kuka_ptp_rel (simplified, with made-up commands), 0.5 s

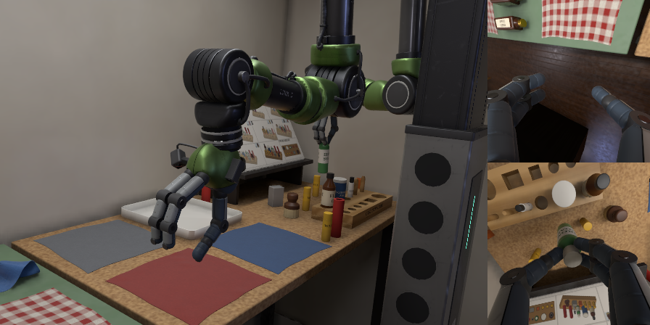R joints 20 -14 119 -38 -97 -107, 339 -380 1043, 0 4 -100, 19 98 4, 13, tips 0 -14 145, 12 15 147, -12 16 147. L joints 88 -16 115 0 -107 0, 94 552 1002, 2 52 -86, -3 -86 -52, 60, tips 0 39 145, 12 -38 146, -12 -38 146. Torso joints 845. Base. Camera -294 959 1226, 58 -80 -19, -80 -60 6

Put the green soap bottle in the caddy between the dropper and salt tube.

R: PTP_REL {A1 11.76, A2 -3.70, A3 2.24, A4 1.54, A5 4.45, A6 -3.67}
R: GRIP(0.1)
L: GRIP(60.7)
